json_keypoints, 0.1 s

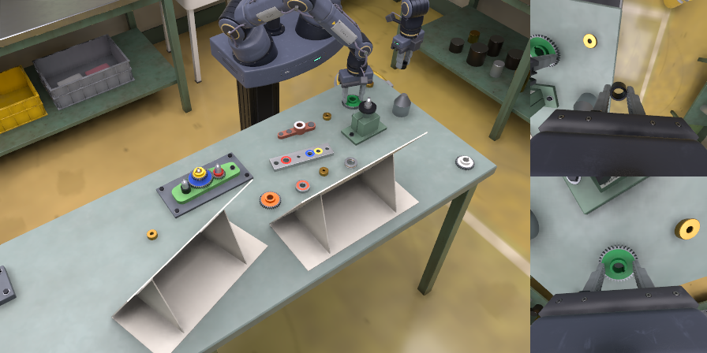R 384 66 874, 0 0 -100, -35 -94 0, 50. L 415 261 962, 0 0 -100, -6 100 0, 29. Base. Camera 1425 -958 2091, -56 34 -75, 55 83 -3
{"right": {"points": [384.5, 66.4, 994.1, 396.8, 99.0, 874.0, 372.0, 33.4, 874.1]}, "left": {"points": [415.3, 260.7, 1082.5, 413.8, 285.2, 962.5, 416.6, 236.4, 962.5]}, "base": [0.0, 0.0, 0.000]}

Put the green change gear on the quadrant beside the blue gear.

{"right": {"points": [384.8, 66.2, 993.2, 390.0, 80.2, 873.2, 379.4, 52.1, 873.3]}, "left": {"points": [415.2, 260.5, 1082.6, 414.5, 270.7, 962.7, 415.7, 250.6, 962.6]}}
